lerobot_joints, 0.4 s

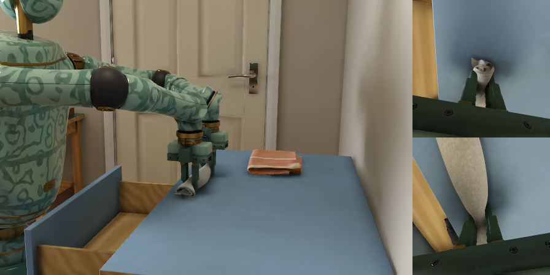R joints 105 -4 -108 68 -107 87 -39, 533 61 817, 1 0 -100, 99 -10 1, 14. L joints 91 43 -87 94 113 -104 -12, 548 228 816, 0 1 -100, 100 -9 0, 14. Torso joints 225. Base. Camera 818 -1166 1217, -19 96 -21, 98 20 1
{"right_j1.pos": 104.8, "right_j2.pos": -4.0, "right_j3.pos": -108.1, "right_j4.pos": 68.1, "right_j5.pos": -107.4, "right_j6.pos": 87.2, "right_j7.pos": -38.9, "right_grip.pos": 13, "left_j1.pos": 91.1, "left_j2.pos": 42.6, "left_j3.pos": -86.8, "left_j4.pos": 93.5, "left_j5.pos": 113.1, "left_j6.pos": -103.9, "left_j7.pos": -11.7, "left_grip.pos": 13, "t1.pos": 225.1, "forward.pos": 0.0, "left.pos": 0.0, "turn_left.pos": 0.0}

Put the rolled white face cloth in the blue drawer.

{"right_j1.pos": 108.1, "right_j2.pos": -0.3, "right_j3.pos": -107.1, "right_j4.pos": 76.2, "right_j5.pos": -107.4, "right_j6.pos": 88.4, "right_j7.pos": -35.2, "right_grip.pos": 7, "left_j1.pos": 94.3, "left_j2.pos": 43.5, "left_j3.pos": -87.6, "left_j4.pos": 99.0, "left_j5.pos": 116.3, "left_j6.pos": -106.3, "left_j7.pos": -6.0, "left_grip.pos": 6, "t1.pos": 225.1, "forward.pos": 0.0, "left.pos": 0.0, "turn_left.pos": 0.0}
